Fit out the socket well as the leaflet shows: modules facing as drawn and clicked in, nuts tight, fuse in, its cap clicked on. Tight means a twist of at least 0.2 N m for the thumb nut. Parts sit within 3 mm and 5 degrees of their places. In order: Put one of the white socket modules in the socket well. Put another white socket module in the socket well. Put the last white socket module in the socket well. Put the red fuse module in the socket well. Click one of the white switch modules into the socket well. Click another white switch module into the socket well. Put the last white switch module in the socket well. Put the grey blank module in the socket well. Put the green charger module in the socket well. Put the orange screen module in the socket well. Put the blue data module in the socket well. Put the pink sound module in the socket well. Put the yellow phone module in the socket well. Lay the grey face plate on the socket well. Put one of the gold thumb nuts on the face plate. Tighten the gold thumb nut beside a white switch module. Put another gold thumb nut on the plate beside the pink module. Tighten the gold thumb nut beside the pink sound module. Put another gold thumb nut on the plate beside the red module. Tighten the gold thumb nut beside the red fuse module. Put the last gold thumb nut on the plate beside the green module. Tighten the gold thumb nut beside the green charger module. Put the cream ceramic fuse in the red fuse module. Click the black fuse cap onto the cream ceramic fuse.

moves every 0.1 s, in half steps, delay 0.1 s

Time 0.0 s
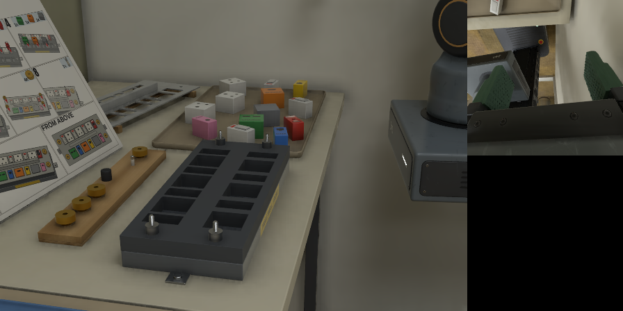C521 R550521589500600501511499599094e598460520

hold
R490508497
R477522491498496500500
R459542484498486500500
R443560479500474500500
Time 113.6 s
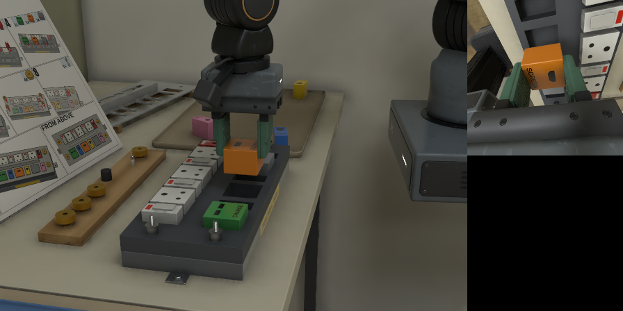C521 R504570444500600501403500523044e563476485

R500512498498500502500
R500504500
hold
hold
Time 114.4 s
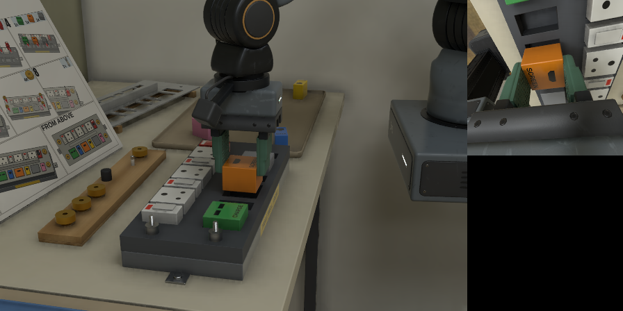C521 R503575442500600500403500523044e561478483

R500510500
R500510500
R500510502
R500510500
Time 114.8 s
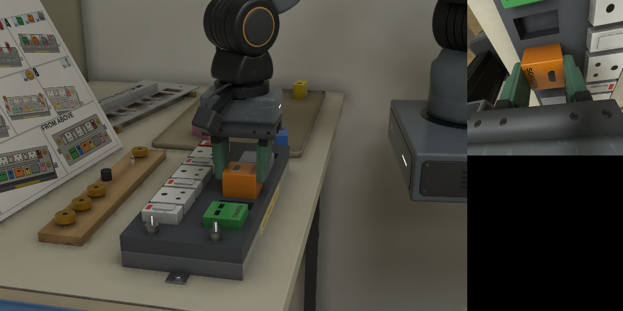C521 R503577442500600500403500523044e560479482

R500510500
R500510500
R500512502
R500516502
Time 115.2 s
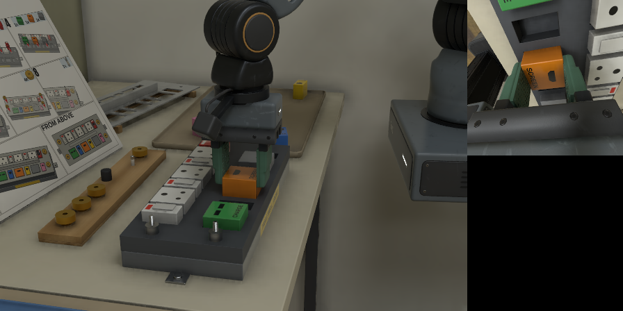C521 R503579442500600500403500523044e560480482

R500514500
R500514500
R500516500
R500520502
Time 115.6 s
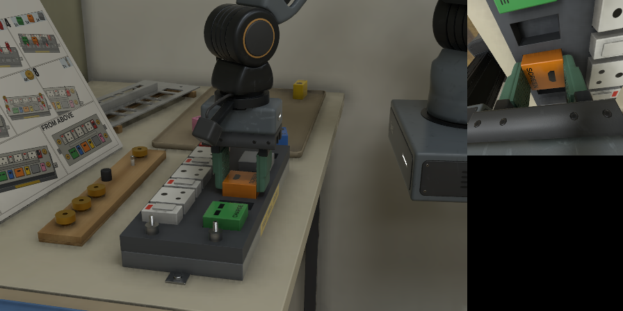C521 R503580442500600500403500523044e559480481

R500522502
hold
R500510502
R500506500
R500500500
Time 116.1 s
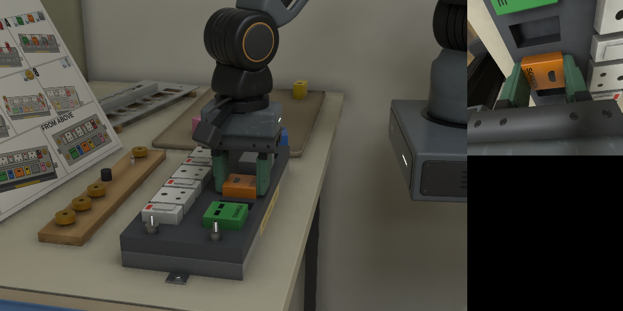C521 R503581442500600500403500523044e559481481

R500498502
hold
hold
R500498502500500500512
hold
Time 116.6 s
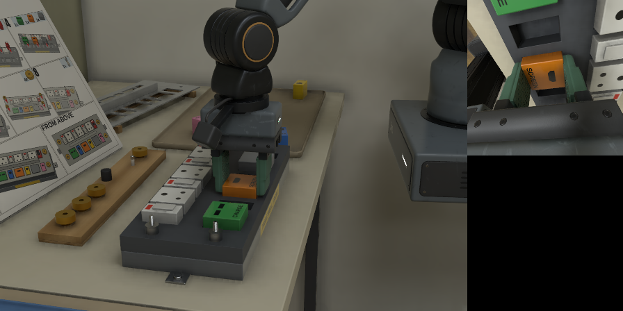C521 R503581442500600500403500523044e559481481

hold
hold
R500496500
R500478500
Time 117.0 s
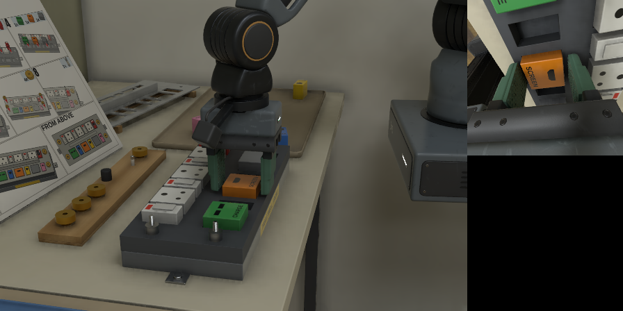C521 R503581442500600500403500523056e559481481

R504460508500502500500
R512454537500506500500
R518462567500514500500
R523478588500534500500
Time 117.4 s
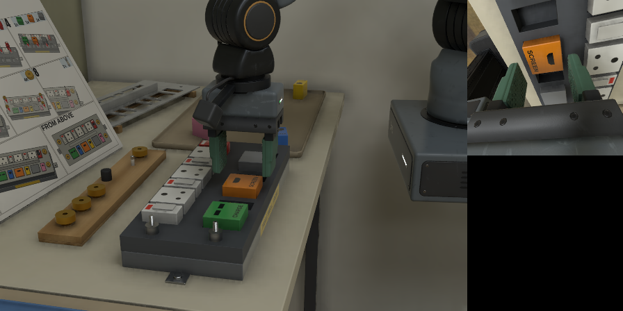C521 R504574445500600500403500525056e562477485

R526492598500554500500
R530500602502566498500
R530500602502570498500
R528500600502572500500
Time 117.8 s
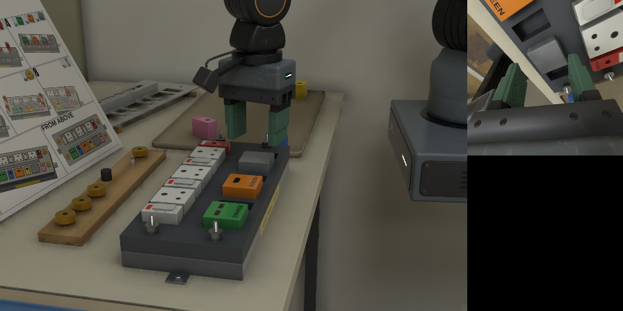C521 R510571466500600500418500557056e569469496

R528500600500574500500
R528500602500574500500
R528502602502570498500
R528506598502562498500
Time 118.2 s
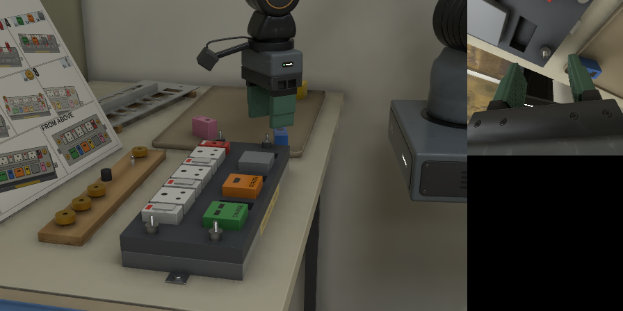C521 R516571488500600499460501592056e576464505

R525514588502552500500
R516526561502532500500
R508536535502514500500
R503534516
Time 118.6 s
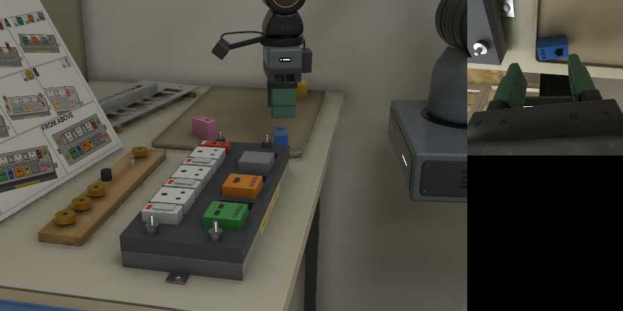C521 R521574506500600500496500600056e579463511

R502524506
R500512502
hold
hold
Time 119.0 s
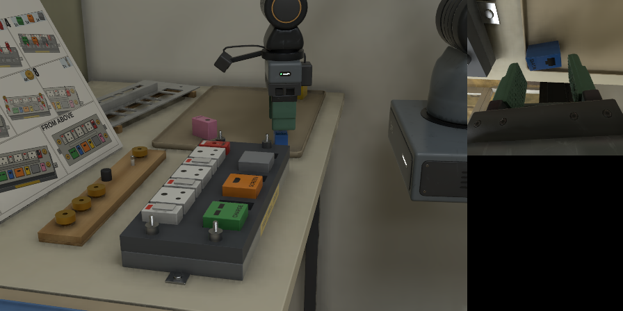C521 R521580508500600500498500600056e575464511

R500502500
R498512498500502500500
R496524498
R496526498
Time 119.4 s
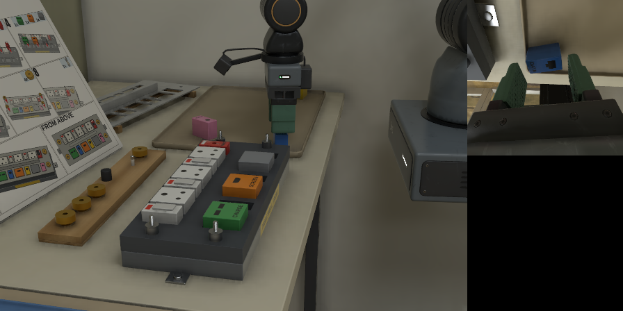C521 R521582508500600500499500600056e574465511

R498522500
hold
hold
R500500500
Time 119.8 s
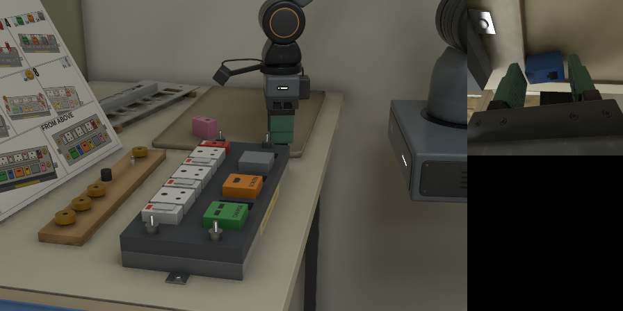C521 R520585508500600500499500600056e570467511

R500502500500500500460
R500502500500500500460
R500500500500500500460
R500500500500500500460
R500500500500500500460
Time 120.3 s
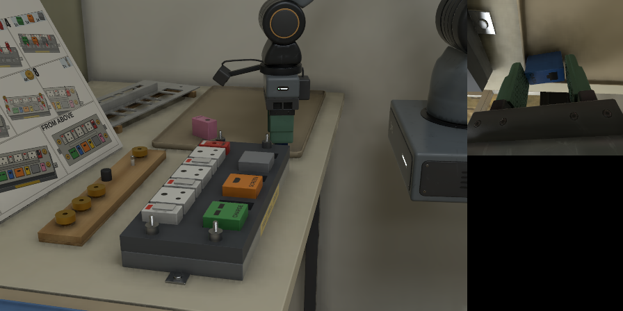C521 R520586508500600500499500600045e569467511

R500500500500500500490
R500500500500500500490
R500500500500500500490
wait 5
R500476500
R500452498
R499426488500496500500
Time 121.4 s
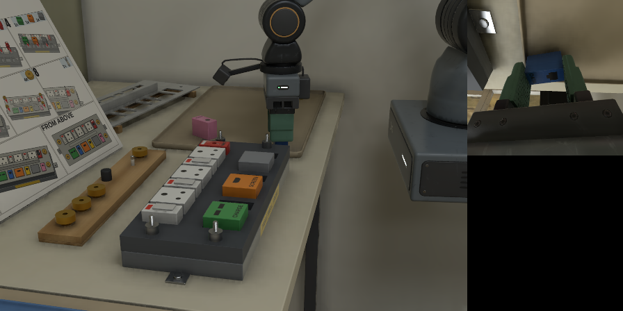C521 R520584508500600500499500600044e571466511

R492416473500490498500
R484434441498474498500
R475466412498458500500
R470490396500446500500
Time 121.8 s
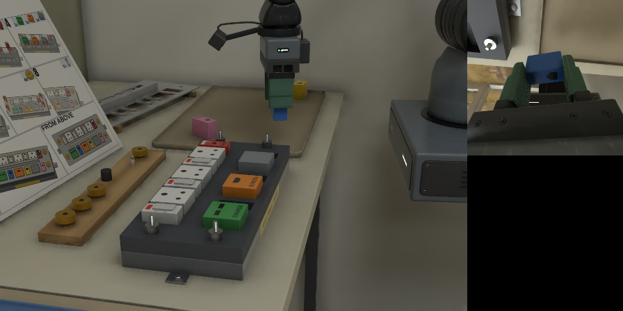C521 R519568501500600500489500599044e581462510

R470498392500440500500
R471500390498438500500
R471502390498436500500
R470502392498436500500
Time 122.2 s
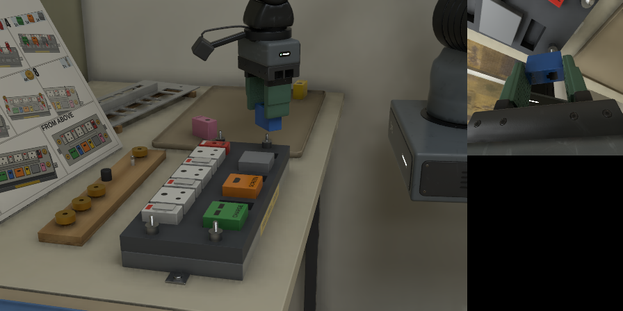C521 R513567478500600501449500586044e575465502

R471502390498436500500
R471502390498436500500
R471502390498438500500
R472504392498446500500
